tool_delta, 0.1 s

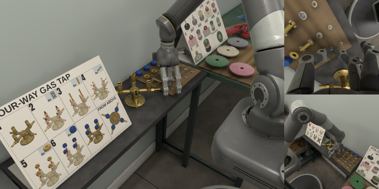R 108 688 998, 1 100 -6, 23 -6 -97, 4, tips 0 -15 175, 30 97 175, 0 13 178, -30 96 175. Base. Camera 727, 0 61 79, 100 0 0

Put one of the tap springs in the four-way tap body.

R501501480500500500496t500505498i500498501m500492496r500498501 B500500500
